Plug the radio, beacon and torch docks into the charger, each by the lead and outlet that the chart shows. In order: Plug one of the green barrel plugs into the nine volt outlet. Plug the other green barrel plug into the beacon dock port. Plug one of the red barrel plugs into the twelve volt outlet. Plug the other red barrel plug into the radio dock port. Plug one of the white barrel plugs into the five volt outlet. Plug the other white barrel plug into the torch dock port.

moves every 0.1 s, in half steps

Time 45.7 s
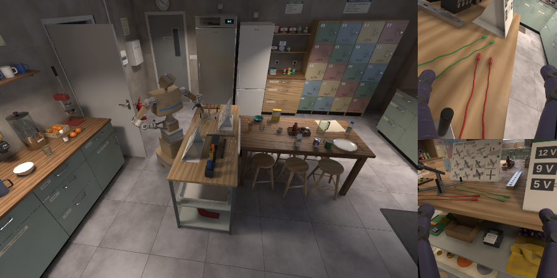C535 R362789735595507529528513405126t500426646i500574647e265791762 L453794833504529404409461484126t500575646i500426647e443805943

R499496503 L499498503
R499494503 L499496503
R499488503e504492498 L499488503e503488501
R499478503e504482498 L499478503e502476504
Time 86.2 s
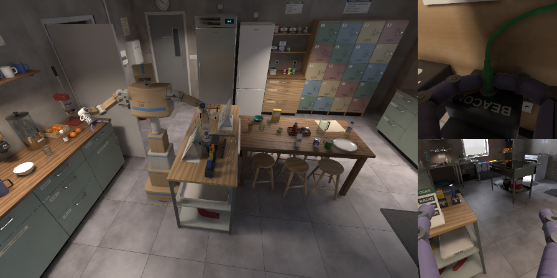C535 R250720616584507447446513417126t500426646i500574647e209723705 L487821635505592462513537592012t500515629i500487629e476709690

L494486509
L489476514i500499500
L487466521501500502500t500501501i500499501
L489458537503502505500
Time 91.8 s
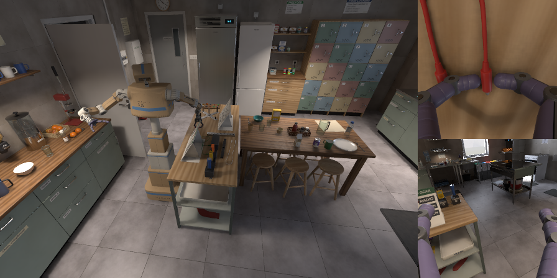C535 R250720616584507447446513417126t500426646i500574647e209722705 L456830781501599488600500507014t500515629i500485630e449726750

L500502500
hold
Lt500501502i500499502
Lt500496501i500504501
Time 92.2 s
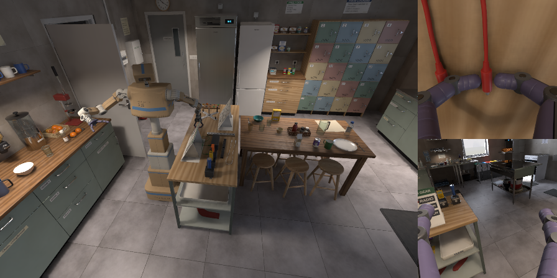C535 R250720616584507447446513417126t500426646i500574647e209722705 L456830781501599488600500508014t500515629i500485630e449726750

hold
Li500504501
Lt500499500i500503499
Lt500493495i500513492
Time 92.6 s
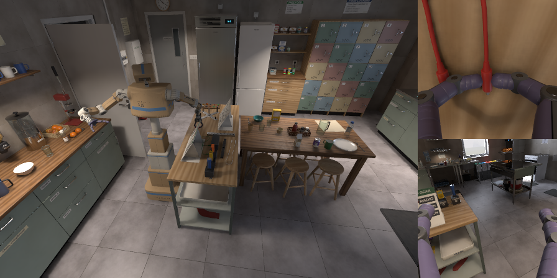C535 R250720616584507447446513417126t500426646i500574647e209722705 L456830781501599488600500508008t500512629i500488630e449726750

Lt500487491i500521485
Lt500486490i500523483
L500494500t500486491i500523485
L502484500
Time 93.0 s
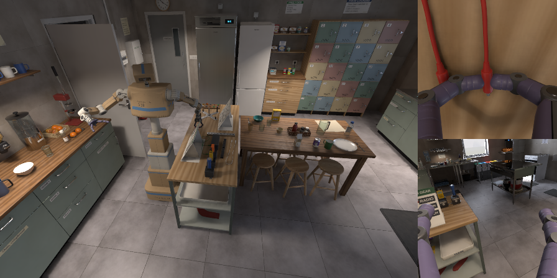C535 R250720616584507447446513417126t500426646i500574647e209722705 L456830781501599488600500508005t500511628i500490628e449726750

L505472497500498500500
L508464492500494502500t500486491
L519456482501484504500
L529448472501472506500
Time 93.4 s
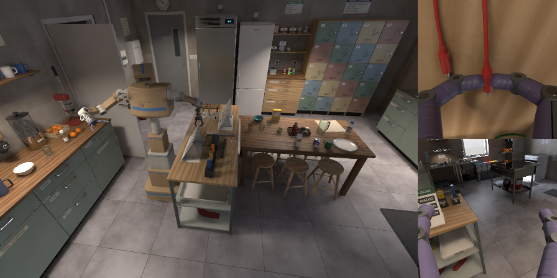C535 R250720616584507447446513417126t500426646i500574647e209722705 L459822779501599489599501515005t500511628i500490629e457722745

L546446455500460508500e560466445
L555448441500450508500
L563456427502442509500
L563462416504436509500
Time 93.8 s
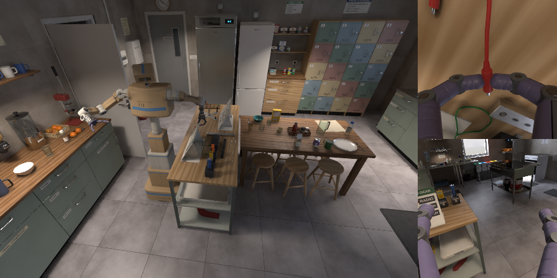C535 R250720616584507447446513417126t500426646i500574647e209722705 L468813768500599489589505545005t500511628i500490629e469714732

L562474406506436508500
L554482402509438506500
L548490394507440504500
L540496394505446503500
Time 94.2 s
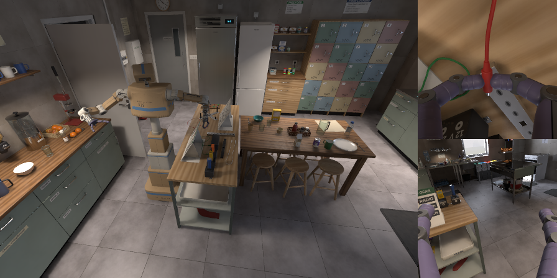C535 R250720616584507447446513417126t500426646i500574647e209722705 L481810745500600495556504583005t500511628i500490629e479702714

L536502393503456503500
L533506395500464500500
L530514400499468496500
L524522407499470494500
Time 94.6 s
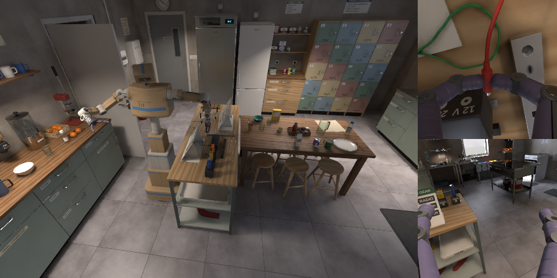C535 R250720616584507447446513417126t500426646i500574647e209722705 L488812724502600495533504594005t500511628i500490629e481693703

L519530420500472492500
L515534436502474490500
L512534458504480491500
L510528474504486493500
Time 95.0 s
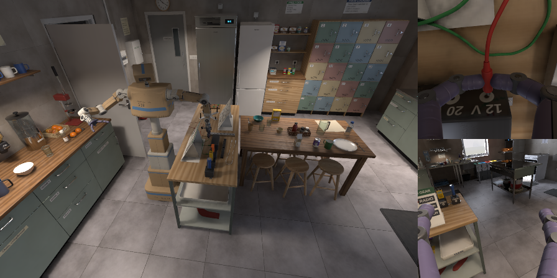C535 R250720616584507447446513417126t500426646i500574647e209722705 L491819712509600498517500599005t500511628i500490629e481694701

L507518489501492496500
L504512499
hold
L500500502
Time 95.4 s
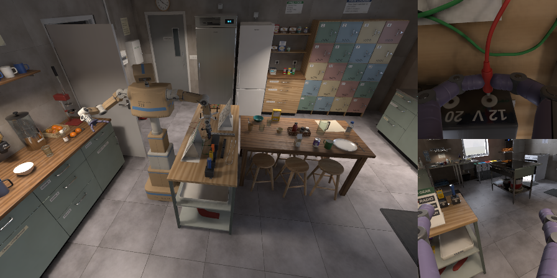C535 R250720616584507447446513417126t500426646i500574647e209722705 L492822711510599498514500599005t500511628i500490629e480697701

hold
hold
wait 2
L499496506
hold
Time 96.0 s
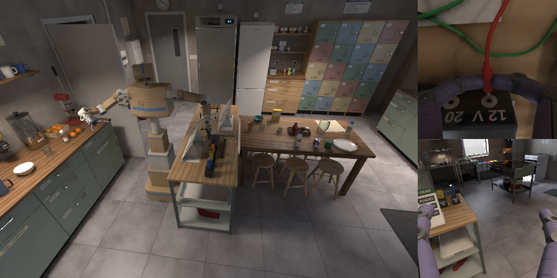C535 R250720616584507447446513417126t500426646i500574647e209722705 L492821711510600498515500599005t500511628i500490629e480697701

hold
hold
L502500500
L506500499500498500500
L510500500
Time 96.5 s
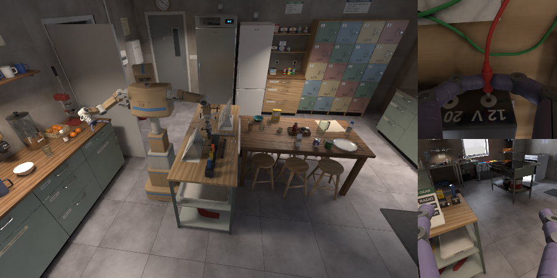C535 R250720616584507447446513417126t500426646i500574647e209722705 L493822711510599498514500599005t500511628i500490629e480697701

L510500500
L510500500
L508498500
L508498500
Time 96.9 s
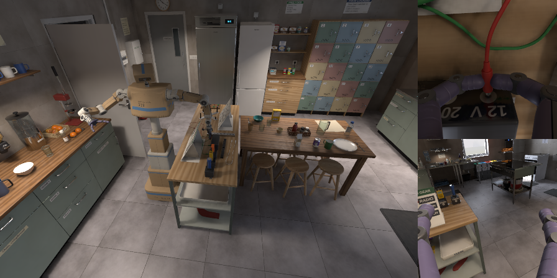C535 R250720616584507447446513417126t500426646i500574647e209722705 L495822711510600499514500599005t500511628i500490629e480697701

L508498500
L508498500
L508498500
L508498500
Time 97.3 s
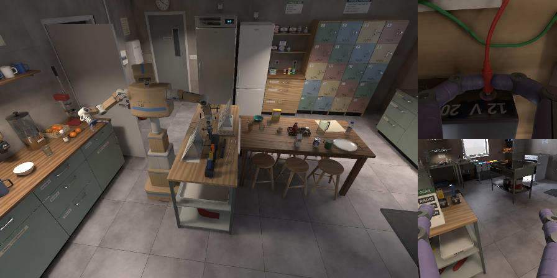C535 R250720616584507447446513417126t500426646i500574647e209722705 L496822710510600499514500599005t500511628i500490629e480698701

L510498500
L512498501
L513498499
L515498499i500523483
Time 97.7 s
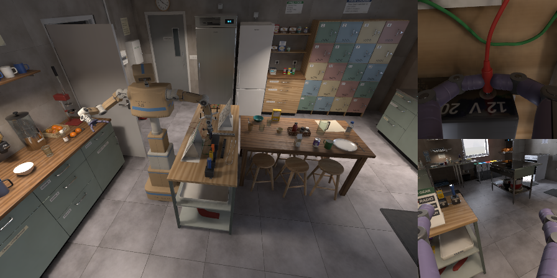C535 R250720616584507447446513417126t500426646i500574647e209722705 L496822710509600499514500599005t500511628i500490629e480698701

L517498498
L521498499
L523498499
L521498499
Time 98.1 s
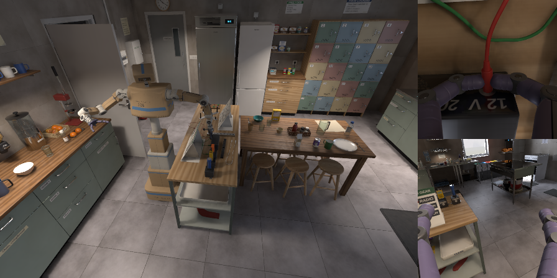C535 R250720616584507447446513417126t500426646i500574647e209722705 L497822710509600499513500599005t500511628i500490629e480698701

L521498499
L525498498
hold
L504500501500500500500
